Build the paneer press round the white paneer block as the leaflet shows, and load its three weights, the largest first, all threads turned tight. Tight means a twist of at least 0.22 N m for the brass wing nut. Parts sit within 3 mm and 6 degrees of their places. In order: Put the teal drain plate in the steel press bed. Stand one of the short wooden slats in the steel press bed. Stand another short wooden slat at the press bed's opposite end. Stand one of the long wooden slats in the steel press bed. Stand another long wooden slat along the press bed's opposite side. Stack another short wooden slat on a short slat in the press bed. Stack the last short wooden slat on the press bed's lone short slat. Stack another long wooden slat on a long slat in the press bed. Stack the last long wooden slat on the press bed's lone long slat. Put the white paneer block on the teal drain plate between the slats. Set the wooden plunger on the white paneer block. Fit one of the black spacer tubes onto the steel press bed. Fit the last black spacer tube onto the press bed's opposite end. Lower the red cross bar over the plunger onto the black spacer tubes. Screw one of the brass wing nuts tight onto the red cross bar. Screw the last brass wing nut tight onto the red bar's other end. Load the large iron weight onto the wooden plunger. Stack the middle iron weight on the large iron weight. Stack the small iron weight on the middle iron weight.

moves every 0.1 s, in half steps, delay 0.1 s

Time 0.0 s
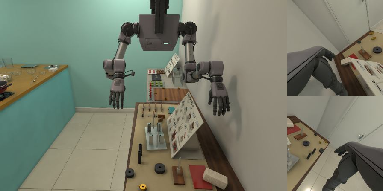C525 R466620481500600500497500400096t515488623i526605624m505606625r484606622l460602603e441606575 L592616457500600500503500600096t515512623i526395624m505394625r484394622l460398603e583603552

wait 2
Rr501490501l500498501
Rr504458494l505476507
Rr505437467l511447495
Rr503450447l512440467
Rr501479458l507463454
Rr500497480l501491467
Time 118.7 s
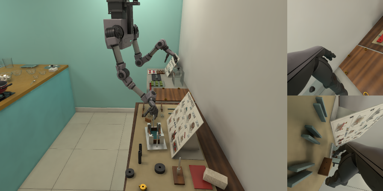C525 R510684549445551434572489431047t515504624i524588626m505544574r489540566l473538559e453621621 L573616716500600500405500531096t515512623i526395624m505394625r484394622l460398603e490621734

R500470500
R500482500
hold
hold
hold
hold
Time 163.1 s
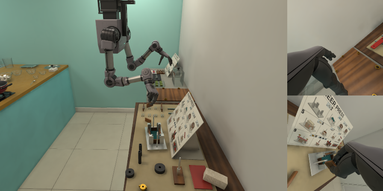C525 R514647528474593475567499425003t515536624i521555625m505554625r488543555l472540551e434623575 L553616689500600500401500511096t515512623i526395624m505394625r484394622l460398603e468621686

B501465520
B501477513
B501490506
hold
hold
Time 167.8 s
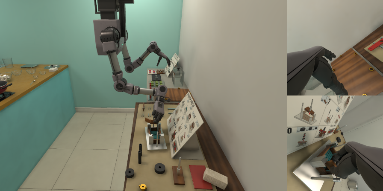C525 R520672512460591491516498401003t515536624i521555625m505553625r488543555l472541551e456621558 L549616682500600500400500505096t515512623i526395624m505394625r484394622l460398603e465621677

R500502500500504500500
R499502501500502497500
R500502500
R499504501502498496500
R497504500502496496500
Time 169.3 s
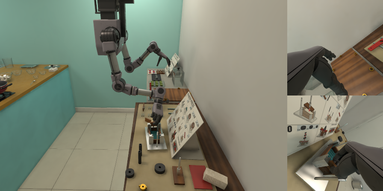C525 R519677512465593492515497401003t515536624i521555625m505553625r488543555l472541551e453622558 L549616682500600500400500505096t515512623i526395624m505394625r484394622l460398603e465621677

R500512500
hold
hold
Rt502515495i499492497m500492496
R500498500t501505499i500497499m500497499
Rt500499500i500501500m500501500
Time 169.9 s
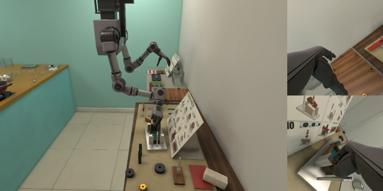C525 R519679512466594492515497401004t515535624i521555625m505553625r488543555l472541551e453622558 L549616682500600500400500505096t515512623i526395624m505394625r484394622l460398603e465621677

R500494500
R500484500i500501500
R500470500t500500499i500501500m500501500
R500454500t500497500i500503500m500503500
R499440501500498500500t499493500i501508500m500510500r500499503l500499502
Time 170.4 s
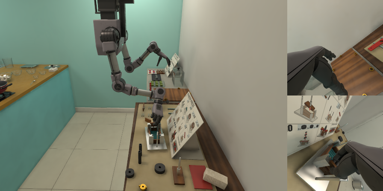C525 R519675512466594492515497401008t515533624i521557625m505556625r488543555l472541551e452622558 L549616682500600500400500505096t515512623i526395624m505394625r484394622l460398603e465621677

R498422504500492500500t500491501i501510500m500511500r500499505l501498505
R497410511501480501500t500495500r500499505l501497505
R492422524501460501500t500498500r500499506l500498505
R486450532500444500500t500501500r500499505l500499504
R483478538500438500500r500499504
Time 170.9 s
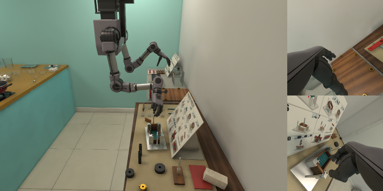C525 R519655515469594486535498406026t515526624i522567625m505567625r489541563l473537557e444623562 L550616682500600500400500505096t515512623i526395624m505394625r484394622l460398603e465621677

R483492538500434500500
R485500536500436500500
R485502536500436500500
R485502536500436500500r500500501
R485502536501432501500
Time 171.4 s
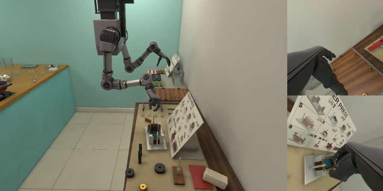C525 R515653524481594471580498441026t515527624i522567625m505567625r489540565l473537559e425621570 L549616682500600500400500505096t515512623i526395624m505394625r484394622l460398603e465621677

R483502538503432500500
R483502535501436499500
R483502535501436499500
R485502533501434501500
R485502533501434501500
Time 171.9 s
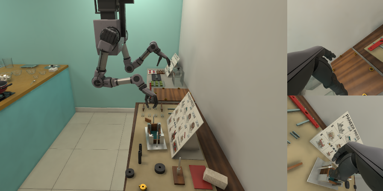C525 R511653533500594465600499496026t515527624i522567625m505567625r489540566l473537559e409617568 L549616682500600500400500505096t515512623i526395624m505394625r484394622l460398603e465620677

R485502533503436500500
R483502535503434500500
R485502533501434501500
R485506533501434501500
R485516531501436501500
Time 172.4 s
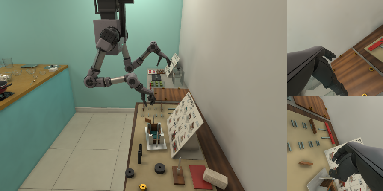C525 R508653542519593470585500552026t515527624i522567625m505567625r489540566l473537559e400612553 L549616682500600500400500505096t515512623i526395624m505394625r484394622l460398603e465621677

R488552525501446501500
R492588518504460502500
R495604513504478502500
R496596504501490501500
R497576503
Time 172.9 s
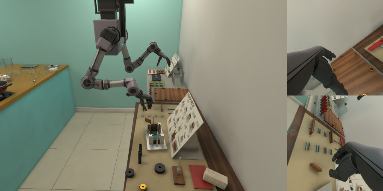C525 R506669547527594479562500579026t515527624i522567625m505567625r489540566l473537559e401612546 L549616682500600500400500505096t515512623i526395624m505394625r484394622l460398603e465621677

R500552500
R500526500
hold
hold
hold
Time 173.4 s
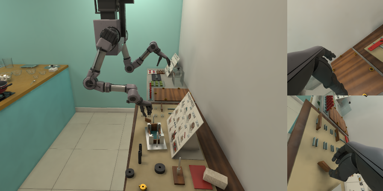C525 R506680547527594479561500579026t515527624i522567625m505567625r489540566l473537559e404613548 L549616682500600500400500505096t515512623i526395624m505394625r484394622l460398603e465621677

R503512503500502500500
R503526506500504500500
R503538506
R501540504499502499500
R501534501
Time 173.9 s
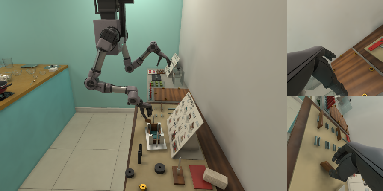C525 R507687548527594479562500578026t515527624i522567625m505567625r489540566l473537559e406615552 L549616682500600500400500505096t515512623i526395624m505394625r484394622l460398603e465621677

R499528501
R499516499
hold
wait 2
Rt500503500i500496500m500497500
Rt500504500i500495500m500495500
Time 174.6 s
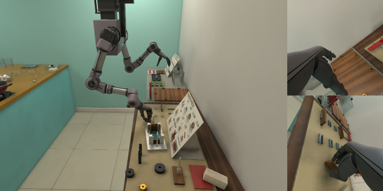C525 R506691548527594478563500578024t515527624i522567625m505567625r489540566l473537559e407615552 L549616682500600500400500505096t515512623i526395624m505394625r484394622l460398603e465621677

Rt500504500i500495500m500495500
Rt500504500i499495500m500495500
Rt500503500i500495500m500495500
Rt500503500i499495500m500495500
Rt500504500i499494500m500495500
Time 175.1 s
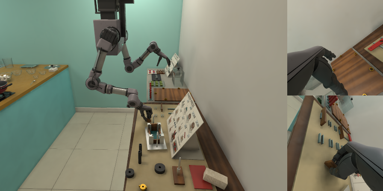C525 R506691548527594478563500578011t515533624i521559626m505559625r489540566l473537559e407615552 L549616682500600500400500505096t515512623i526395624m505394625r484394622l460398603e465621677

Rt500504500i499494500m500495500
Rt500502500i499494500m500495500
Rt500504499i500496499m500498499
Rt501514496i499493497m500495497r500500497l500501499
Rt502522491i499490495m500492495l500500497
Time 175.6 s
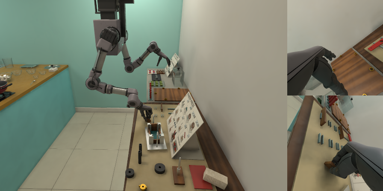C525 R506691548527594478563500578006t515533625i521554626m505555626r489540566l473537559e407615552 L549616682500600500400500505096t515512623i526395624m505394625r484394622l460398603e465621677

R500492500t503523491i499489495m500491495r500500497
R500474500t503523491i499486495m500489495r500500497l500500498
R500464500i499486494m500488494r500500497l500500498
R500462500r500500497l500500498
R500472500i499486494m500489494r500500497l500500498
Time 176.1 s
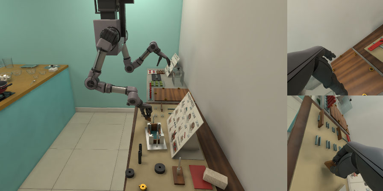C525 R506685548527594478563500578003t515536624i521555626m505554625r489540560l473538555e405614552 L549616682500600500400500505096t515512623i526395624m505394625r484394622l460398603e465621677

hold
Rr500501497l500501498
hold
hold
R501480499r500501499l500501499
R499460493500498500500
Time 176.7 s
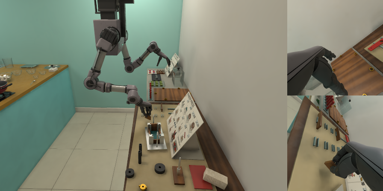C525 R506683548527594478563500578003t515536624i521555626m505554625r488541557l473539552e404614551 L549616682500600500400500505096t515512623i526395624m505394625r484394622l460398603e465621677

R494442476500492500500
R490432454500486500500r500501500l500501499
R485442429500478500500
R480462409501470499500
R481484397501466499500
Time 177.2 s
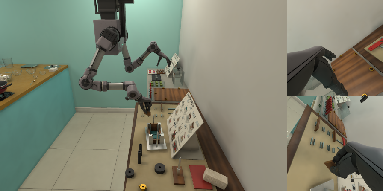C525 R505669540529594481555500584003t515536624i521555626m505554625r488543556l472540551e401606529 L549616682500600500400500505096t515512623i526395624m505394625r484394622l460398603e465621677

R485496391501464499500
R498502392501466499500
R510502387500466500500
R525500389500468500500
R533498395501468499500
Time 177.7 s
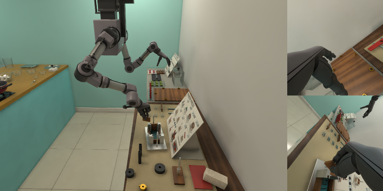C525 R503667509535593492523500597003t515536624i521555626m505554625r488543556l472540551e420573486 L549616682500600500400500505096t515512623i526395624m505394625r484394622l460398603e465621677

R540498402501468499500
R546498403501468499500
R546500408501470501500
R541504418500474503500
R529514446499482501500
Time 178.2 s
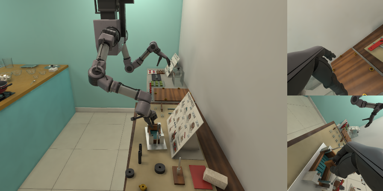C525 R513666486537593503498498600003t515536624i521555626m505554625r488543556l472540551e434584490 L549616682500600500400500505096t515512623i526395624m505394625r484394622l460398603e465621677

R515522475499492501500
R503518492
R500508497499500501500
hold
hold
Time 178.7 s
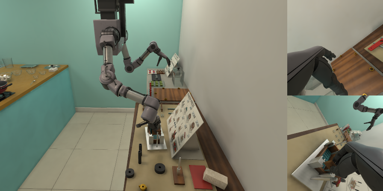C525 R517669479537593506490497599003t515536624i521555626m505554625r488543556l472540551e447590495 L549616682500600500400500505096t515512623i526395624m505394625r484394622l460398603e465621677

R500502503499500499500
R499502501499500496500
R500502500499498493500
R500502500500498492500
R500504500
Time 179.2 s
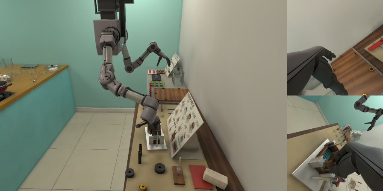C525 R517670479539592506489498599003t515536624i521555626m505554625r488543556l472540551e446590494 L549616682500600500400500505096t515512623i526395624m505394625r484394622l460398603e465621677

R499506499500500497500
R501506501500500497500
R500506503
R499504501500498500500
R497502500500496500500
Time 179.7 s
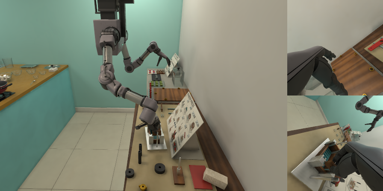C525 R517671479542590506489499599003t515536624i521555626m505554625r488543556l472540551e446591495 L549616682500600500400500505096t515512623i526395624m505394625r484394622l460398603e465621677

R497502500
R497502500500498500500
R497502500
R500502500500502500500
R500504500500506500500
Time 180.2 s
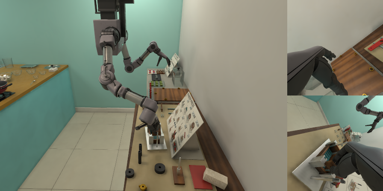C525 R517671479542590507487498599003t515536624i521555626m505554625r488543556l472540551e446591495 L549616682500600500400500505096t515512623i526395624m505394625r484394622l460398603e465621677

hold
R500502500500504500500
R501502499500504503500
R501502499500504503500
R501502499
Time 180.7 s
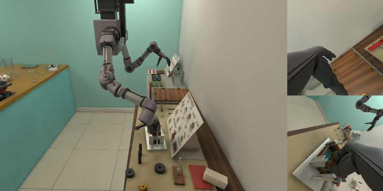C525 R517672479541591505491498600003t515536624i521555626m505554625r488543556l472540551e446591495 L549616682500600500400500505096t515512623i526395624m505394625r484394622l460398603e465621677

R500504500500498503500
R501504501500494506500
hold
hold
hold
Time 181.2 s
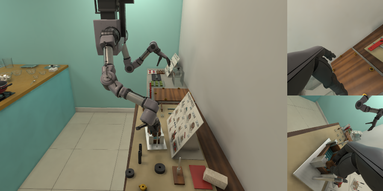C525 R517673479539592506489498599003t515536624i521555626m505554625r488543556l472540551e448592496 L550616682500600500400500505096t515512623i526395624m505394625r484394622l460398603e465621677

hold
R503504500500500503500
R503510500500500506500
R503520500500500506500
R503526500
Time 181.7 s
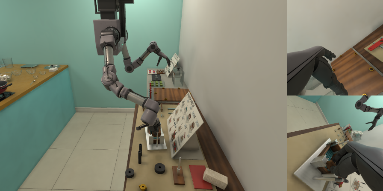C525 R517674479537593506489498599003t515536624i521555626m505554625r488543556l472540551e451594498 L549616682500600500400500505096t515512623i526395624m505394625r484394622l460398603e465621677

R500524500
R500520500499500501500
R500512500
hold
hold
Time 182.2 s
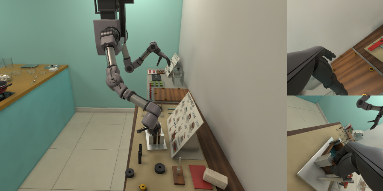C525 R517679479536593506489498599003t515536624i521555626m505554625r488543556l472540551e455595500 L549616682500600500400500505096t515512623i526395624m505394625r484394622l460398603e465621677

hold
Rt502511496i499493497m500495497
R500498500t501500500i500499500m500499500
Rt500499500i500501500m500501500
R501494499
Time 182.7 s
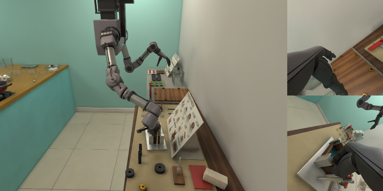C525 R517679479535593505489498599006t515534624i521556626m505555626r488543556l472540551e455595500 L549616682500600500400500505096t515512623i526395624m505394625r484394622l460398603e465621677

R501484499t499500500i500501500m500501500
R500472500i500501500m500501500
R497460500t500496499i501505499m500505499
R499448501500504500500t500492499i501510499m500509499r500498504l500499504
R498438510500518503500t500491500i501510500m500510500r500497506l501497505
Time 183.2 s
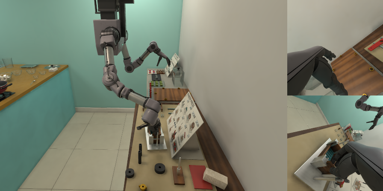C525 R517672479535593505489499599012t515532624i522559625m505559625r488543556l472540551e450593497 L549616682500600500400500505096t515512623i526395624m505394625r484394622l460398603e465621677

R498436521501534504500t500495500r500497507l501498506
R496452534501548507500t500499501i500502500r500499505l500499505
R496472542503556509500r500500504
R497482547505560509500
R497484544505562509500l500500501
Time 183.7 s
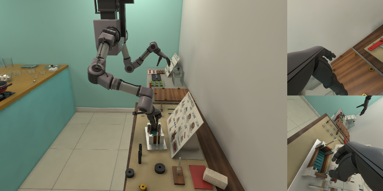C525 R516661486529596492527500596027t515526625i522567625m505567625r489540565l473538559e432578486 L549616682500600500400500505096t515512623i526395624m505394625r484394622l460398603e465621677

R497486538504560507500
R497488538505558506500
R497486538507556504500
R500486538507554504500
R499486540507554504500
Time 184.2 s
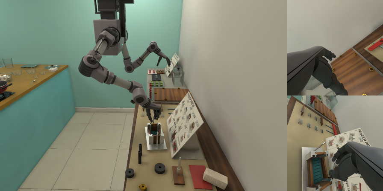C525 R515657497514598485574500567026t515526625i522567625m505567625r489540566l473538560e423566483 L549616682500600500400500505096t515512623i526395624m505394625r484394622l460398603e465621677

R499486540508558503500
R497486535508558503500
R497488532508556503500
R499490525504544502500
R499492520503532500500
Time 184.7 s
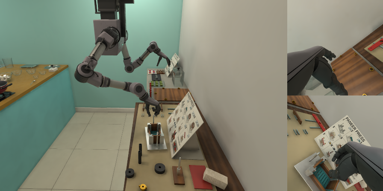C525 R514654505504599487596499528026t515526625i522567625m505567625r489540566l473538560e414578491 L549616682500600500400500505096t515512623i526395624m505394625r484394622l460398603e465621677

R500494511503518500500
hold
R501500499500502500500
hold
hold
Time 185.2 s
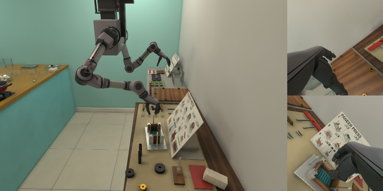C525 R514653507503599488599499516026t515526625i522567625m505567625r489540566l473538560e411584496 L549616682500600500400500505096t515512623i526395624m505394625r484394622l460398603e465621677

B498503504
B491509515
B482518530
B473526545
B466532557
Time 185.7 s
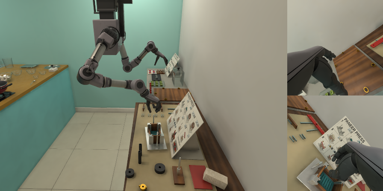C525 R516653517503599488598499522026t515526625i522567625m505567625r489540566l473538560e413584499 L541616693500600500400500500096t515512623i526395624m505394625r484394622l460398603e460620682

B459537567
B455540574
B453542576
B454541574
B455539572
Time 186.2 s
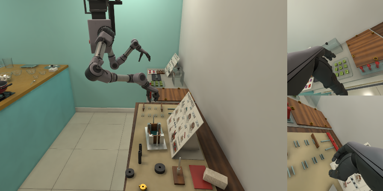C525 R516653560506599489589500545026t515526625i522567625m505567625r489540566l473538560e421584517 L497616737500600500403500475096t515512623i526395624m505394625r484394622l460398603e423621705

B461535565
B468529554
B476523541
B484515527
B493507512
